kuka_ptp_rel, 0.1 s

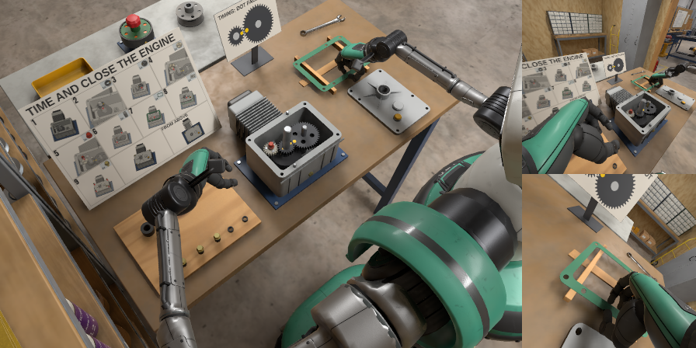R joints 24 26 -13 68 27 -51 2, 573 -331 893, -1 0 -100, 100 0 -1, 3, tips 18 33 107, 18 58 109, 7 44 67, -10 41 60, -21 40 55. L joints 28 84 -42 113 118 -41 0, 405 227 1120, -22 -58 -79, -94 34 1, 10, tips 15 -29 125, 15 -64 126, 7 -43 74, -10 -40 66, -21 -39 59. Torso joints 437. Base. Camera 5 471 1926, 39 -32 -87, -63 -78 0

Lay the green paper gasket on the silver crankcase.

R: PTP_REL {A1 -0.15, A2 0.22, A3 0.13, A4 0.74, A5 0.03, A6 -0.55, A7 0.18}
R: GRIP(0.0)
L: GRIP(9.8)
